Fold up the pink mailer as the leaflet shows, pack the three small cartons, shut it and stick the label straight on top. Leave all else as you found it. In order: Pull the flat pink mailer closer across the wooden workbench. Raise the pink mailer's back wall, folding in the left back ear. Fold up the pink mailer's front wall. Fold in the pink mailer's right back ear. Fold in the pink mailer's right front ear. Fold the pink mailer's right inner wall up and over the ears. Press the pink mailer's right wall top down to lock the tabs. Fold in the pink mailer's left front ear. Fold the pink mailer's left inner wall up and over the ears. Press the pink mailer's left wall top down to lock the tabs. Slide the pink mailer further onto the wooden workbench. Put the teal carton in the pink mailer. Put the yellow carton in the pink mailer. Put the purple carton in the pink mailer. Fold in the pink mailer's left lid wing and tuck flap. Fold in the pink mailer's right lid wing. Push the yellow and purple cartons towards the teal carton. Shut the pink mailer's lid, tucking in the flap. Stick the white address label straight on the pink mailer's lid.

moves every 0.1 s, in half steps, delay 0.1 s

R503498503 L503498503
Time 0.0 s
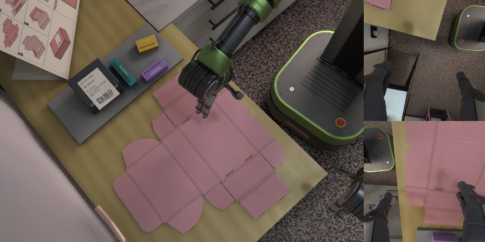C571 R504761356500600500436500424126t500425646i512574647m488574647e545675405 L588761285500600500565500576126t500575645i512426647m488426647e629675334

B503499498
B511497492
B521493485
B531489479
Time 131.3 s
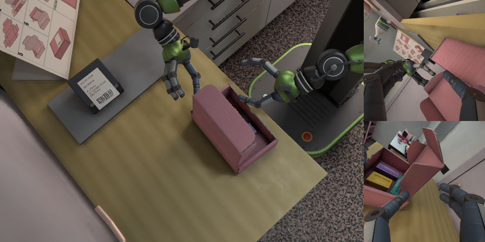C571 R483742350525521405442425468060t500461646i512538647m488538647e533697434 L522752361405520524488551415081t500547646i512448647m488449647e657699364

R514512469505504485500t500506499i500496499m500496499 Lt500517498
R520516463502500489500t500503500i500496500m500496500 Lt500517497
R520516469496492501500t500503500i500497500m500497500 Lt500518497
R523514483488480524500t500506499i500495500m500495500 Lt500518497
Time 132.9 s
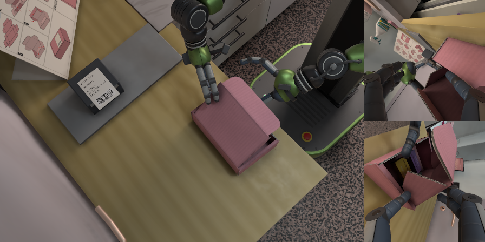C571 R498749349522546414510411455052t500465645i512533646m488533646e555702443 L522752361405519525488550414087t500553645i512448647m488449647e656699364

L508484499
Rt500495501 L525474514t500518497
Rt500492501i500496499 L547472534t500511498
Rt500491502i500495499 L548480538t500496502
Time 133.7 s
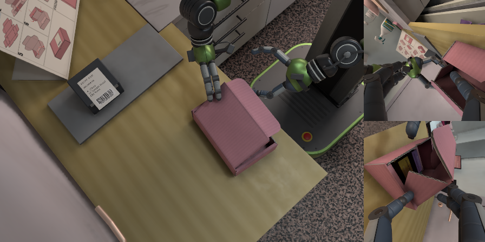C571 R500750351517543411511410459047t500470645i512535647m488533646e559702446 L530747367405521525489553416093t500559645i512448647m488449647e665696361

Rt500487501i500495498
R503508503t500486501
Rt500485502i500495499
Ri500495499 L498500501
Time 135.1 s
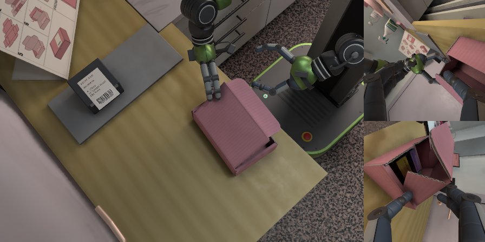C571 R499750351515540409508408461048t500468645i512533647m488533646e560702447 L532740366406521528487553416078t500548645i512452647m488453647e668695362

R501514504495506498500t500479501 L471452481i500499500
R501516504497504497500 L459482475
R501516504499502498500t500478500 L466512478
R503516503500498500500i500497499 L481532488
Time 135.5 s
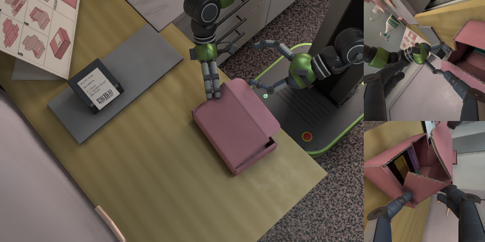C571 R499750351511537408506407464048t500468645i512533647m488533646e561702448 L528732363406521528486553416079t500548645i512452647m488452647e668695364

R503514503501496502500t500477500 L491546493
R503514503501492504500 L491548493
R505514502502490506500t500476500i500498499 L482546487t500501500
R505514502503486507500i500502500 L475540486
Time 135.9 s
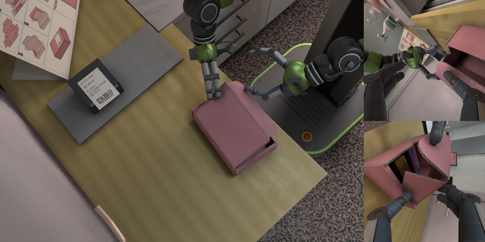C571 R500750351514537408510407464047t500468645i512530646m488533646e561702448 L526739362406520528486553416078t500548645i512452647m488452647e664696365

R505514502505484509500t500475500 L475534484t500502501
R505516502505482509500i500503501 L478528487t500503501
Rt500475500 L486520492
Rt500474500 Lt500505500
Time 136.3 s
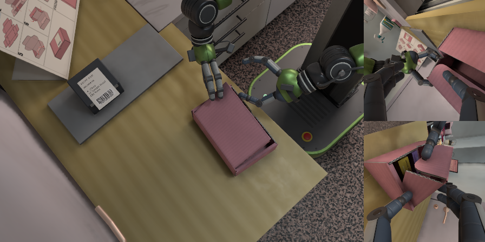C571 R500750351520540411519409463048t500468645i512533646m488533646e560702447 L522745359406520528486553416077t500546646i512452647m488452647e659698366

L495504498500502500500t500505500
Rt500473500 Lt500506499
hold
Rt500473500
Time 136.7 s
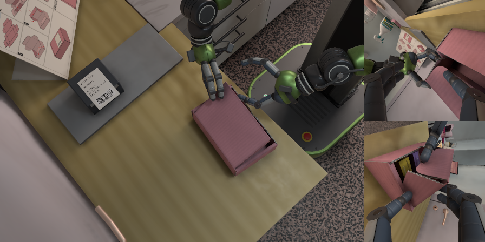C571 R500750351521540411520409464049t500467645i512533647m488533646e560702447 L522746359406520529486553416078t500548646i512452647m488452647e658699366

Ri500501500
R504518505507490508500t500472499 L498502501t500505500
R508520505514478520500 L501508502
R513520506521466533500 L501512502
R515520507525462538500t500471499 L501512502
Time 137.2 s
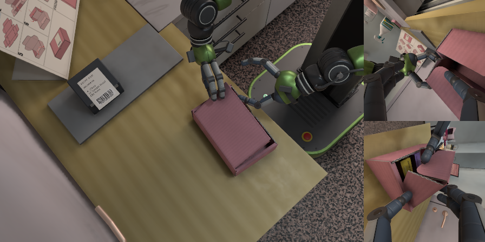C571 R501750351523542412524410463049t500467645i512533647m488533646e559702446 L522746359406520529486553416080t500550646i512452647m488452647e658699366

R515520507525460540500 L501512502t500503499
R517520504525460538500t500470499 L501510502t500502499
R515520505519470529500 L499508503t500501499
R509518507513482517500 Lt500500499
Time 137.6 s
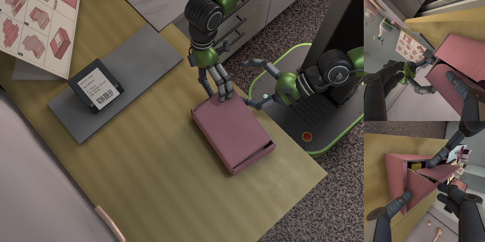C571 R503750351530561427555426461050t500466645i512535646m488533646e558702445 L523749359407521529486553416083t500552645i512452647m488452647e658699366

Lt500499500
Ri500498500 Lt500499501
Rt500475499i500499500
Rt500497500i500497500m500498500 Lt500499501
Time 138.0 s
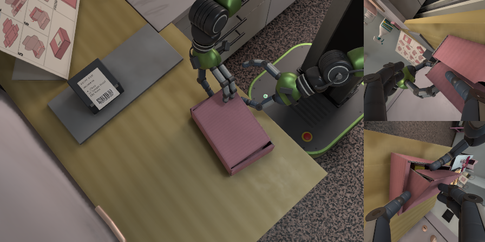C571 R504750351531566432564433463053t500464646i512535646m488533646e558702445 L523750359407521529486553416081t500551645i512452647m488452647e657699366

R506524504511504507500t500505499i500496499m500496499
R509524501520506518500t500505499 L496500500
R513520500520506520500t500504500i500493500m500496500 L499498503
R513514500514504514500i500492500 L506496504t500499500
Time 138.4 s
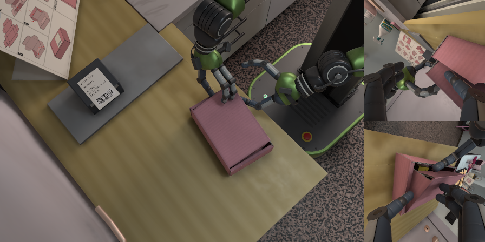C571 R504752351525572436568440458046t500471644i512537646m488530646e558702445 L523751359407521529486553416081t500550646i512452647m488452647e658699366

R509512501t500499501 L514492510
R507510502t500497501i500493500m500501500 L519490512
R510504505512506510500i500494500 L532484499
R514496508526510524500t500497501i500495500 L547478478
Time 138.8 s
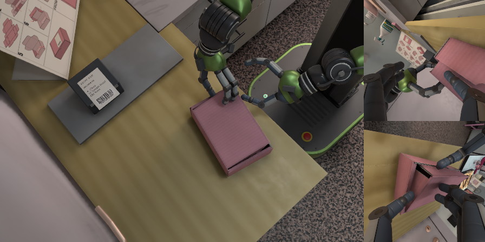C571 R505753351521576438570444455043t500472644i512537646m488528646e559702445 L525750360407521529486553416079t500549646i512452647m488452647e660698366

R514490508533514531500t500496501m500501500 L559478459
R510490503529514527500 L558476449
R506492500523512521500t500497500m500503500 L554476446
R504496500520512518500t500497500i500499500m500504500 L551476447
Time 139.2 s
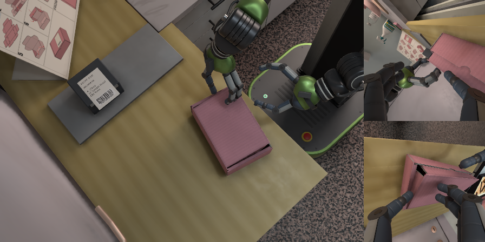C571 R506751352503587452573465442046t500468645i512534646m488529646e559702445 L535746353407521529486553416080t500549646i512452647m488452647e667695372

R503500501520512518500 L548478450
R503504497527518522500 L532482467
R505508492536522527500 L518490485
R508512488539526530500
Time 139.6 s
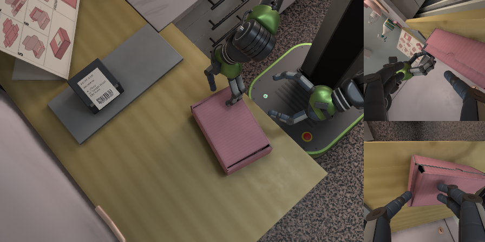C571 R507752352488593465571483431050t500466645i512534646m488533646e558702441 L542742345406521529486553416080t500549646i512452647m488452647e668693383

R510516488538524528500
R509522490532522524500
R506524493529518519500i500500501
R504518499518512513500i500501501
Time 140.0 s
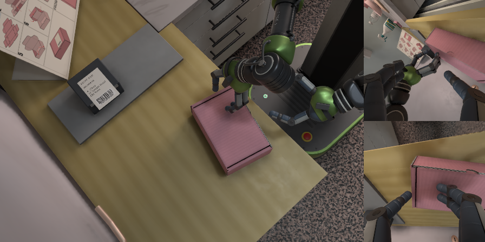C571 R507754351471595487562508422050t500466645i512532646m488533646e556700428 L543742345407520529486553416080t500549646i512452647m488452647e668693384

hold
Ri500504502
Ri500505502
Ri500506503
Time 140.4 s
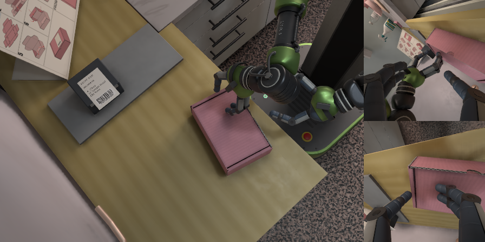C571 R508755350465594495557517419048t500466645i512530645m488533646e555698422 L543742345406520529486553416080t500549646i512452647m488452647e668693384

Ri500507503 L498500501
R498514505503500501500
R498504505503502501500t500507500i500498502m500493500 L504492488t500493500i500507500m500508500
R494482507501502502500t500511501i500497502m500489501 L516474464t500488500i500512500m500512500
R483468506491510505500t500506500i500497501 L519464453499500498500t500488500i500512500m500512500
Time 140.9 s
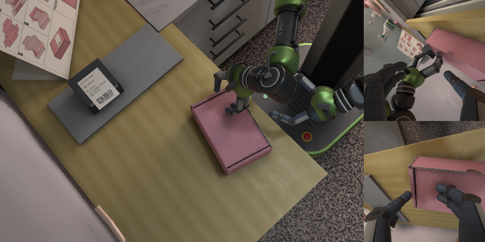C571 R508755350465594496556517419047t500467645i512530646m488532646e555698422 L543742345406520529485553416077t500548646i512453647m488453647e668693384

R468466506476520511500t500505500i500495500m500496500 L507470461500502494500t500488500i500512500m500512500
R452476507461534517500i500494500m500498500 L485486471501508485500t500488500i500512500m500512500
R435486509447548524500t500504499i500498499m500498499 L462496472502512471500t500488500i500512500m500512500
R420490508436558528500t500501500i500498500m500499500 L437502464503518456500t500488500i500512500m500512500
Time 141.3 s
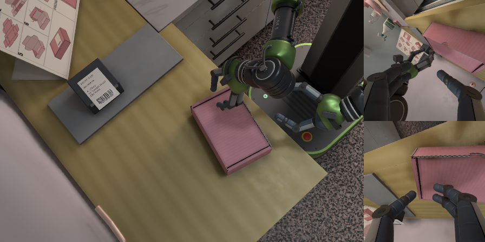C571 R503750351460591489546510412032t500475645i512525647m488523647e555699425 L544737337408524531486553417047t500532646i512468647m488468647e662694389

R407494509428566531500i500498500 L415508450502524444500t500488500i500513500m500512500
R405498508428566531500 L397512442503528433500t500488500i500513500m500512500
R413500507433560527500 L390516439504530426500t500497499i500503499m500503499
R421500506443552523500 L387518442504530424500t500498500i500502500m500502500
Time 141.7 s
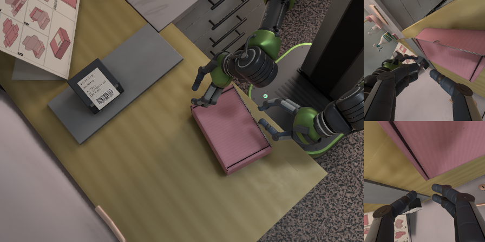C571 R487748351437573474511476404029t500477645i512523647m488522647e554700429 L531739329424549543492558419018t500517646i512483647m488482647e643701372

R439500508455540517500 L400516450504528430500t500496499i500503499m500503499
R457498505468528512500 L417512460502524444500t500485494i500512496m500512496
R470498505476520509500 L431512468502520452500t500497500i500504500m500504500
R476498505479516508500 L436514471501518457500t500494497i500505498m500505498
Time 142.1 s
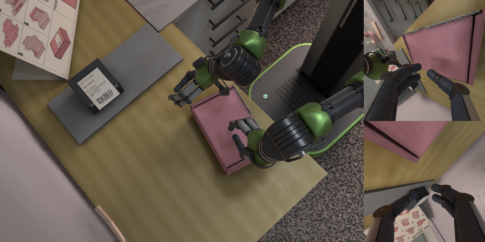C571 R474749352422557474491448415029t500476645i512522647m488522647e552700430 L513744320460573555504562421006t500511644i512488646m488488645e608698349

R476500505481516507500 L435516469501518457500t500505503i500497502m500497502
R467502502476522509500 L445514473501516463500t500499500i500501500m500501500
R449506502465532515500 L466508483500510477500t500493497i500507498m500506498
R434510501454542519500 Lt500503501i500499501m500499501
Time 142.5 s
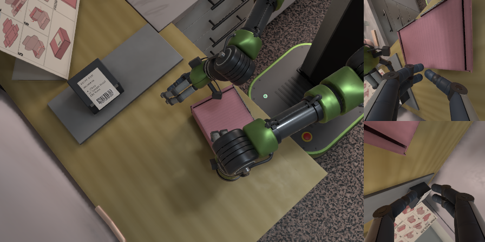C571 R469748352417550476484437424029t500476645i512522647m488522647e551700429 L502747314486579560511561422002t500509644i512490646m488490645e583684337

R429512503446548522500
R429514503443552523500 Lt500507503
R427518504441554524500
R423520501440556527500
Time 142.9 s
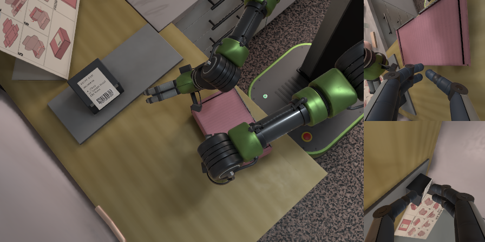C571 R456750353406533488476415453029t500476645i512522647m488522647e547698424 L500747313491580559513560421004t500511645i512490646m488490646e579680335

R421522500438556527500
R432522500444550523500
R460514502464530513500
hold
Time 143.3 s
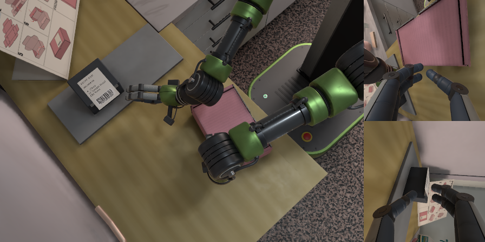C571 R442754353402517512483402494029t500476645i512522647m488522647e537691411 L500747313491580559513560421006t500512645i512489647m488489646e579680335

R502498506
hold
hold
hold
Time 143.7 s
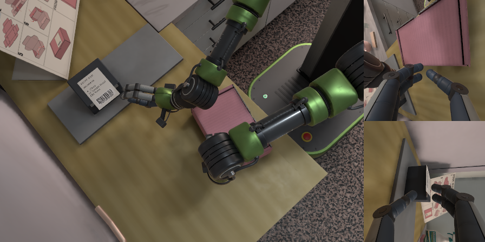C571 R440755353403515516485401502029t500476645i512522647m488522647e535690409 L500747313490580559512560421006t500512645i512489647m488489646e579680335

R474500503t500502500i500498500m500498500
R452500507t500505500i500495500m500495500
R444498510
R457498510t500505500i500495500m500495500
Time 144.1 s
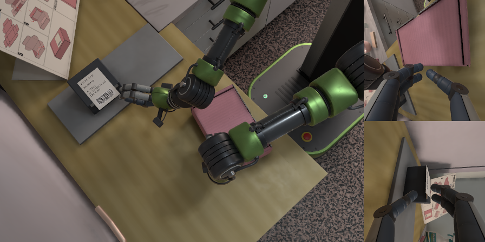C571 R436755354403515516485401502025t500478645i512520647m488521647e532688407 L500747313490580559513560421006t500512645i512489647m488489646e579680335

R475498507t500505500i500495500m500495500
Rt500505500i500495500m500495500
Rt500505500i500495500m500495500
Rt500505500i500495500m500495500
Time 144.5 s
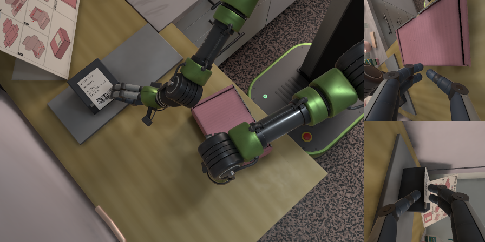C571 R430755355403516516485401502013t500485645i512514647m488515647e528685405 L500747313491580559513560421006t500512645i512489647m488489646e579680335

Rt500505500i500495500m500495500
Rt500505500i500495500m500495500
Rt500505500i500495500m500495500
R501494504t500501500i500499500m500499500
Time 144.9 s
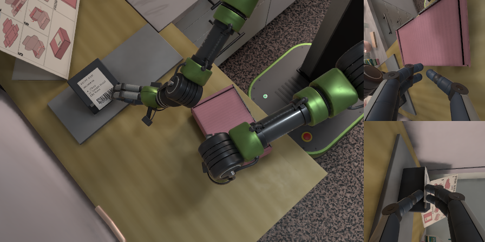C571 R430755355403516516485401502003t500490646i512510647m488510647e528685405 L500747313490580559513560421006t500512645i512489647m488489646e579680335

R501480504t500502498i500497498m500497498
R501458504t500506496i500495497m500495497
R503426501t500510495i500493497m500493497
R507404502t500509496
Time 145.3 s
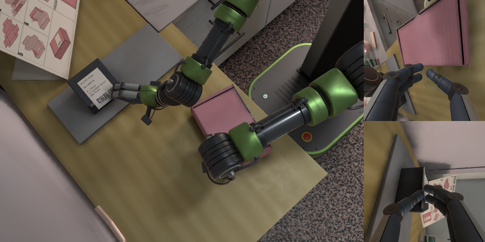C571 R430754355403516516484401502000t500492645i512507646m488507646e529687407 L500747313491580559513560421006t500512645i512489647m488489646e579680335

R522414501498494501500
R544444498496482500500m500493497
R588472495495462498500i500493497
R628484493492442496500
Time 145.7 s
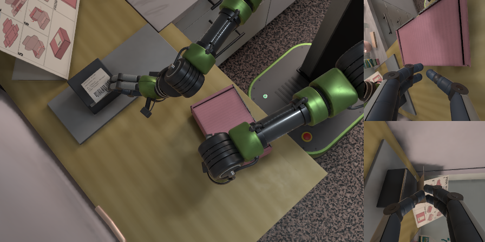C571 R433739354402517512484401502000t500494644i512507646m488507646e536693416 L500747313491580559513560421006t500512645i512489647m488489646e579680335

R662488493490428495500
R674490493488422496500
R666492492488424496500
R648496492488432496500
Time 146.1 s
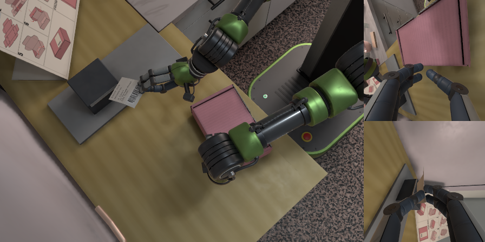C571 R458737352406520473479402501000t500494644i512507646m488507646e555702439 L500747313491580559513560421006t500512645i512489647m488489646e579680335

R631500490490440495500
R620506490490446497500
R614510490490448497500
R610514491490448497500
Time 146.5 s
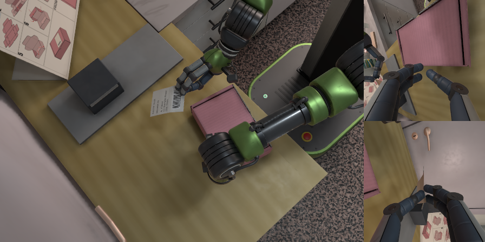C571 R481736350422520441476403498000t500494644i512507646m488507646e566701457 L500747313491580559512560421006t500512645i512489647m488489646e579680335

R604516493492450496500
R600520493492452496500
R595524492492454496500
R585526492492458496500
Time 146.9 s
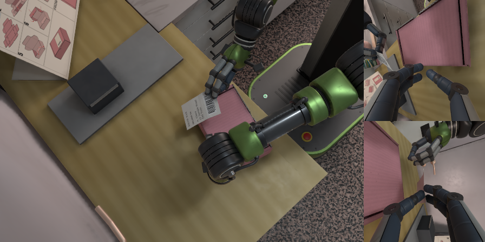C571 R502739347447518417475403495000t500494644i512507646m488507646e572699466 L500747313490580559513560421006t500512645i512489647m488489646e579680335

R558518495495470498500
hold
hold
hold
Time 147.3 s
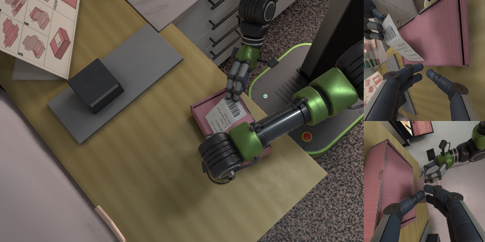C571 R514742346464515408475403494000t500494644i512507646m488507646e573699469 L500747313491580559513560421006t500512645i512489647m488489646e579680335

hold
R508512499516498498500 L509498529
R512526498532496494500 L514500555
R509536497535496485500 L517504568
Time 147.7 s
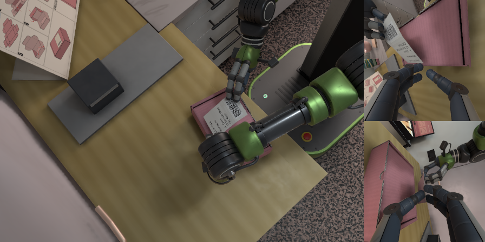C571 R515743346465518408474404491000t500494644i512507646m488507646e573699469 L500747314490580559513560421006t500512645i512489647m488489646e579681335

R504538499528498472500 L514506565
R500536500522500466500 L511508558
R500528500515500467500 L507512553
R499516498511498477500 L504522545
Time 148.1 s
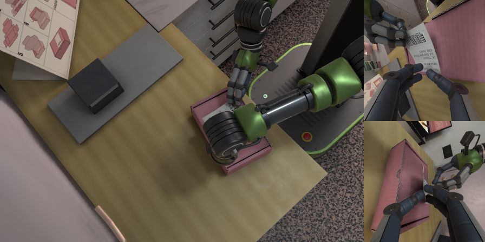C571 R516750346471539413462411473000t500494644i512507646m488507646e570700463 L503748326490580559513560421006t500512645i512489647m488489646e585686342

L501530538
L501534525
R503500501500500500500 L500534513
R503498501 L501532504
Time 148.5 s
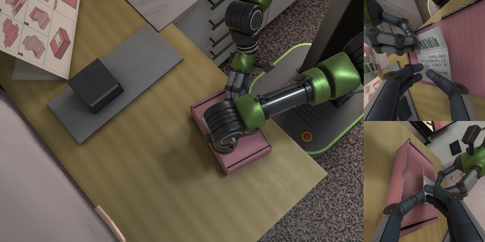C571 R515753346476546414453417469000t500494644i512507646m488507646e568701459 L503753333491580559513560421006t500512645i512489647m488489646e586688345

L503528501
Lt500504502
L504516505t500508504
Lt500511505
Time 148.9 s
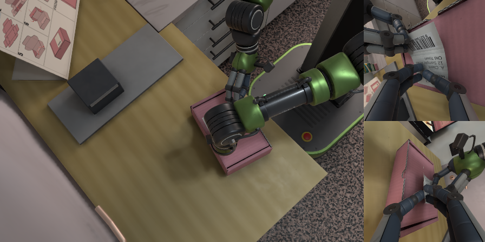C571 R516753346476545414453417469000t500494644i512507646m488507646e568701459 L503757333490580559512560421000t500504641i512489647m488489646e585687345

Lt500514506
Lt500516507
Lt500518507
Lt500519508
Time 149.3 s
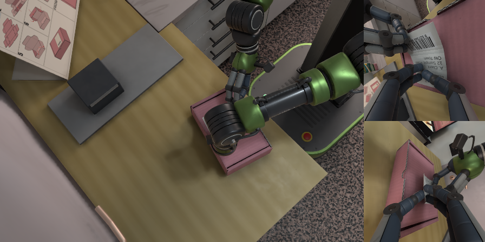C571 R516753346476545414453417469000t500494644i512507646m488507646e568701459 L503757333490580559512560421000t500503641i512489647m488489646e585687345

Lt500521508
R499500503 Lt500522508
Lt500524508
Lt500525508
